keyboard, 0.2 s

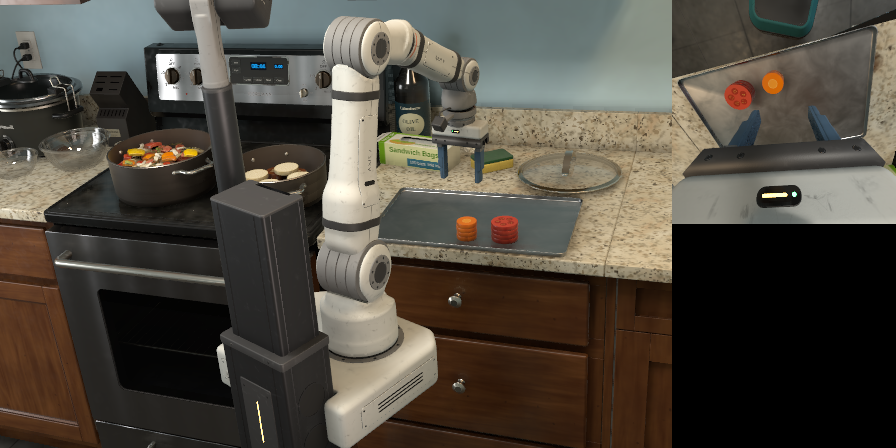R 197 782 1845, -1 100 0, -87 -1 50, 69. Base. Camera 923, -4 43 90, 100 10 0

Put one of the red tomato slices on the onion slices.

> d37 f12 s24
